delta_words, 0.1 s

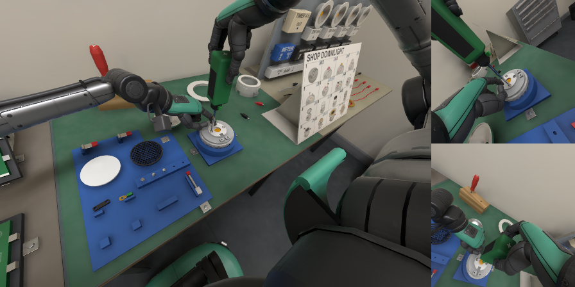R 38 152 329, -2 100 0, -44 -1 90, 36, tips 15 19 125, 25 70 126, 7 70 125, -10 43 56, -22 42 51. L -16 344 330, 16 98 11, -81 20 -56, 0, tips 33 -78 95, 29 -110 121, 5 -40 64, -10 -37 59, -22 -38 55. Base. Head -35 39. Camera 1185, 11 77 63, 99 -14 0

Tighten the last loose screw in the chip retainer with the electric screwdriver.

R down 6 tipaway 0 close 15t504531491i498485496m499484494r500500500l500500501 L left 1 down 6 tipnear 1 tipleft 1t499499500i499508503m500500500r500500500l501500501 B500500500
